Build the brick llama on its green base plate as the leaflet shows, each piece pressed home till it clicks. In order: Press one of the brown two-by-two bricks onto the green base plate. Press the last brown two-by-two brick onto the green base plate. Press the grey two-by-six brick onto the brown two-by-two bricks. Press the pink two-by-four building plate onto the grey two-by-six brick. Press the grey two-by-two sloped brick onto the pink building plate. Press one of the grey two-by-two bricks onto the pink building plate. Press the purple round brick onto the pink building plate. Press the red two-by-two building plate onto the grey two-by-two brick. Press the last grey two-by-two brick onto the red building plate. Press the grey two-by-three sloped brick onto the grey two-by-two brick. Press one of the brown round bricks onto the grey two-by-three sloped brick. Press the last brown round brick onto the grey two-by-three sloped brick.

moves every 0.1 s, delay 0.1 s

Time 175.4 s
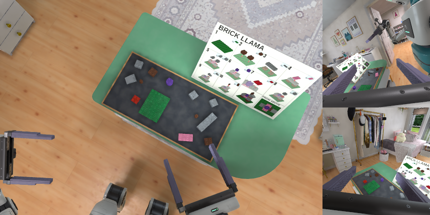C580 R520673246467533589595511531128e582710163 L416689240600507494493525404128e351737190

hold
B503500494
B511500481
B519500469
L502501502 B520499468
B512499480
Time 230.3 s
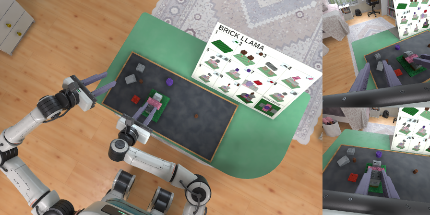C580 R489749293537564568587501451030e531713215 L449731318557561555569500428041e353722245

R500506500
R500505500
R501505500
R500505500499500500500
R500507500
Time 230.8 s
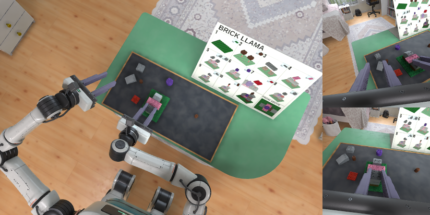C580 R489752293537563568587501451030e531714215 L449731318557561555569500428041e353722245

R500509500498500500500
R500509500
hold
hold
R500504500
R500501500499500500511
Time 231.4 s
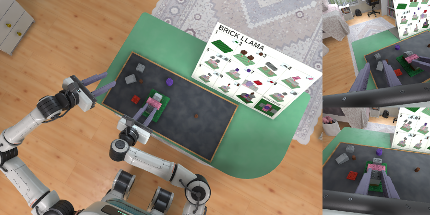C580 R489753293538563568587500451030e531715215 L449730318557561555569500428041e353722245

R500500500500500500500
hold
hold
hold
hold
R501496501
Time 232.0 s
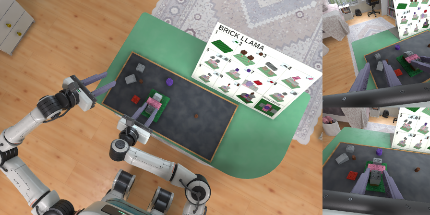C580 R489753293538563567587500451041e531714215 L449731318557561555569500428041e353722245

R502491503500499500500
R505487510499497500500
R510485518499495501505
R516488528498492501500
R521493535498489501500
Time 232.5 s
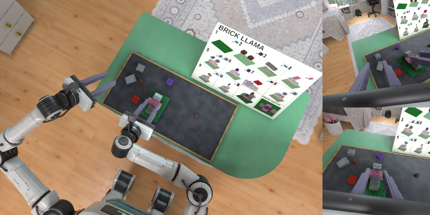C580 R491747298535564568589500455041e533712214 L449731318557561555569500428041e353722245

R523499539498487501500
R523504540498487501500
R523510538498488501500
R521514536498488500500
R516518529499491500500
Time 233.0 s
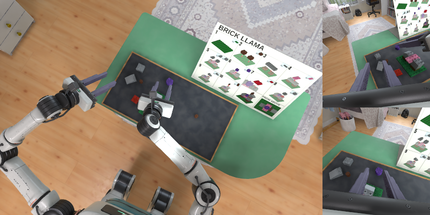C580 R504748318518568571597500475046e539716214 L449731318557561555569500428041e353722245

R510520520500494500500
R505517510500496500500
R502512504
hold
hold
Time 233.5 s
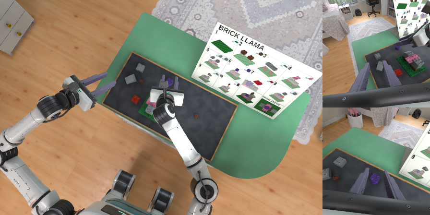C580 R509757328510570571599500486046e538722215 L449731318557561555569500428041e353722245

hold
hold
R500507500
R500513500
R500515500
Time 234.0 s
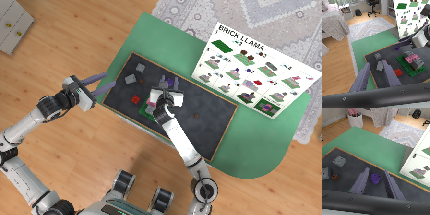C580 R509759328510570571599500486046e538722215 L449731318557561555569500428041e353722245

R500512500500500500460
R500508500500500500460
R500504500500500500460
R500502500
R500501500500500500463
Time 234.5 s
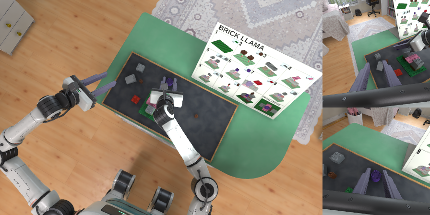C580 R509763328510570571599500486031e539725215 L449731318557561554569500428041e353722245

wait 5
R500495500
R500488499
R497476497
R494468492500499500500
R488464481500497500500
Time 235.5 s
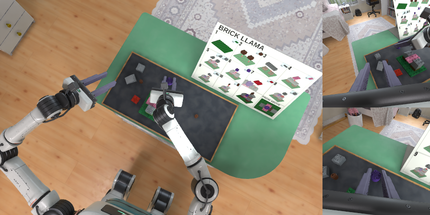C580 R509758327510570571599500486030e539722215 L449731319557561554569500428041e353722245

R482466471500495500500
R477475463499494500500
R474486459499494500500
R476496461500494500500
R480504467499495500500
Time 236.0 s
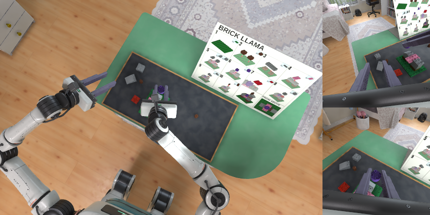C580 R498743311504569572600499495030e547714210 L449731318557561554569500428041e353722245

R487508479499497500500
R492508489499498500500
R497506495
hold
hold
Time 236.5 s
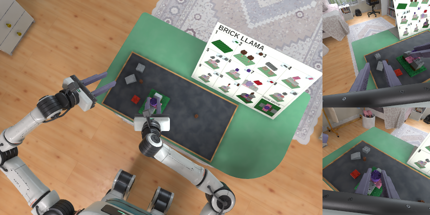C580 R492745300500570572600499500030e551715209 L449731319557561554569500428041e353722245

hold
R500503501495500503500
R500505501491499506500
R500505500493499504500
R500504500498500501500
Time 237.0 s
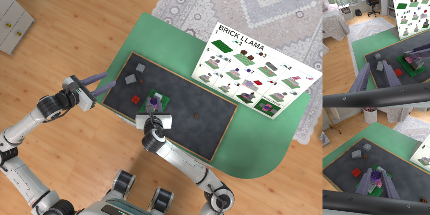C580 R492747301496575566600505501030e550716209 L449731319557561555569500428041e353722245

hold
R500502502501500500500
R501503501505500497500
R500504499509500495500
R499505498507500497500
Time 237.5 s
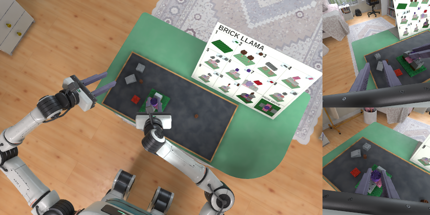C580 R492748301498572569600502501030e550716209 L449731318557561554569500428041e353722245

R500507499502500499500
R500507500
R500508500498500500500
R500510500
R500510500497500500500
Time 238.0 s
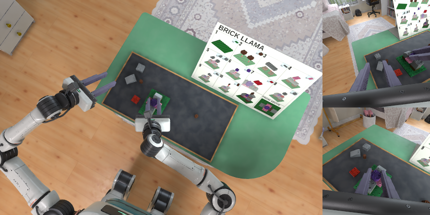C580 R492751300499570572600500501030e552718209 L449730318557561555569500428041e353722245

R500509500
hold
hold
R500505500499500500500
R500502500500500500511
R500501500
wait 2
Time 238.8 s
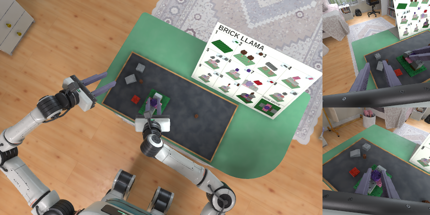C580 R492751300500569572600500501030e552718209 L449731318557561555569500428041e353722245

hold
hold
hold
hold
R500495500 L503497498500499500500
R501490500 L507496496501498499500
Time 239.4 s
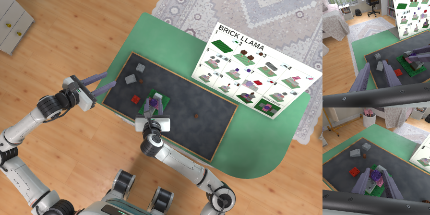C580 R492751300499570572600500501041e552718209 L449730318557561555569500428041e353722245

R503482499500499500500 L516501492502496498500
R507475497501498500500 L525510488502494498505
R517470493502496500500 L531520485503492497500
R526468489502494500500 L533528483504491497500e511501510
R533473486502492501500 L531535484504492497500
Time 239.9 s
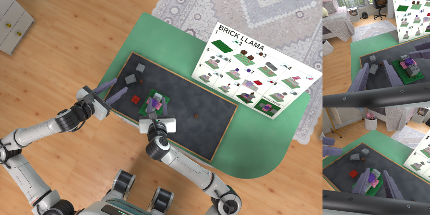C580 R497738298496568573600500505041e555714206 L461736312553557563577500436046e357722248

R537479484503491501500 L525538487503493497500
R539486483504490501500 L517538491502495498500
R538491483504490501500 L511533494
R534497485503492500500 L505523497500499499500
R527501488502494500500 L501515500
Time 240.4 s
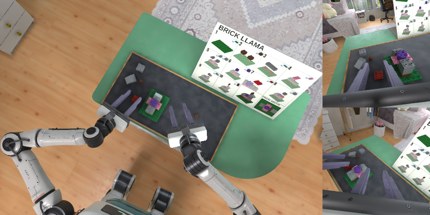C580 R518729289482563576597500523041e575717190 L471755307548552570582500443046e364727253

R517504493501496500500 L500507500
R509506496500498500500 L500502500
R504504499500499500500
hold
hold
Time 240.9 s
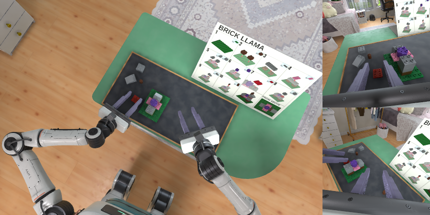C580 R524730286478562576596500529041e582722182 L471758306548552570583499444046e364729254

hold
L500507500501500500500
L500514500
L500516500
L500514500
L500509500
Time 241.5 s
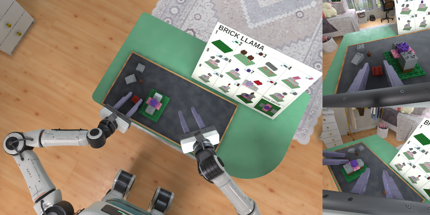C580 R524731286478562576596500528041e582722182 L471762307548551571583500444046e364731254

L500505500
Le499496500
hold
hold
L499500500500500500460
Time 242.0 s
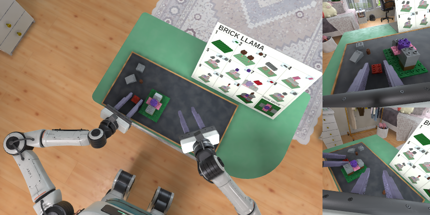C580 R524730286478562576596500528041e582721182 L471765307549551571583500444046e364731253

L499500500500500500460
L500500500500500500460
hold
L500500500500500500460
L500500500500500500490
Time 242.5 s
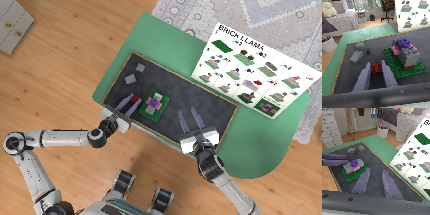C580 R524731286478562576596500528041e582721182 L471765307548551571583500444031e364731253

L500500500500500500490
L500500500500500500490
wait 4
L500496500
L500490500
L501481499
L503473497
L510466493500499500500
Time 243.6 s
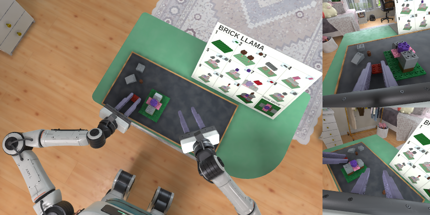C580 R524731286478562576596500528041e582721182 L471760306548551571583500444031e364729253

L516463488500497500500
L524469482500496500500e532480516
L528478478500496500500
L527489479500496500500
L523498483500497500500
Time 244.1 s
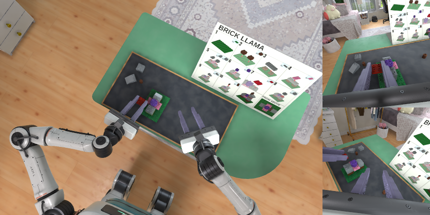C580 R524731286478562576596500528041e582722182 L481744298545551573585500448031e377720260

L516504489501498500500
L508506494
L503504497
hold
hold
